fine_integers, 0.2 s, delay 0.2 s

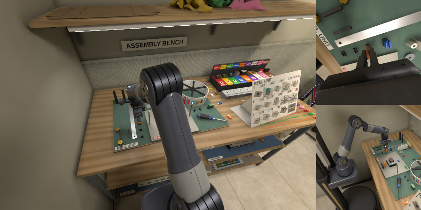R 550 123 65, 0 0 -100, 100 -1 0, 12. Base. Camera 21 134 688, 69 -18 -70, -25 -97 0
54952,12266,6485,-22333,-22049,59,1177,0,0,0

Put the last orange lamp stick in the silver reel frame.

54950,12254,7492,-22335,-22055,33,0,-5,-7,-2
